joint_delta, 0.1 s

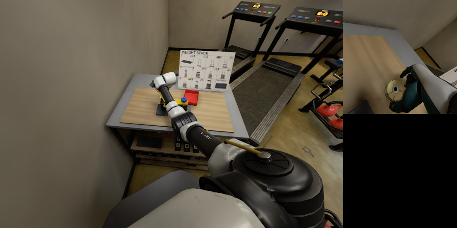R joints 49 6 51 1 -63 5, 684 -309 934, 0 0 -100, 99 -16 0, 48, tips 14 4 124, 15 90 125, 7 44 74, -10 40 66, -22 39 59. Torso joints 408. Base. Head -28 49. Camera 65 -40 1506, 57 -31 -77, -47 -88 0

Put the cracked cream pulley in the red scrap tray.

R498499465499539501501t500500500i500500500m500500500r500500500l500500499 B500500500
